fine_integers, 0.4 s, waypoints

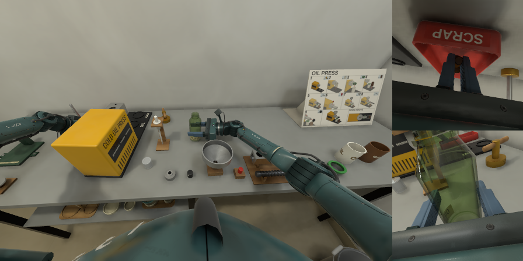R 586 53 61, 11 98 -17, 99 -12 0, 57. L 596 583 35, 68 -5 -73, 8 100 0, 11. Base. Head 3 43. Camera 111 5 491, 73 4 -68, 6 -100 0
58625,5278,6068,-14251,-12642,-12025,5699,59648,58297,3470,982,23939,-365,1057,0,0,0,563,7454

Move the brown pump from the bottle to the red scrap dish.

58518,5163,5063,-14355,-12740,-11957,4709,59811,58255,1959,1004,23938,-347,0,-1,0,0,564,7450
